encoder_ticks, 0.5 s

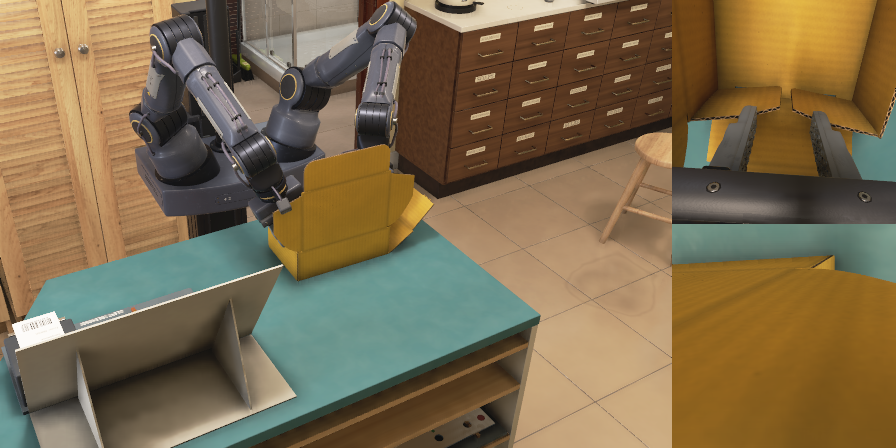R joints -23 44 -20 81 18 58 -1, 540 -60 968, 0 38 -93, 0 -93 -38, 56. L joints 10 42 33 86 -45 69 -52, 520 143 960, 2 0 -100, -100 -1 -2, 42. Torso joints 518. Base. Camera 1795 -643 1884, -74 40 -54, 47 88 2
1784,2544,1821,2970,2257,2710,2031,56,2158,2530,2424,3032,1541,2837,1462,42,518,0,0,2048

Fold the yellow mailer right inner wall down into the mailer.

1566,2578,1675,3065,2081,2517,2224,44,2160,2538,2418,3036,1538,2834,1460,45,516,0,0,2048
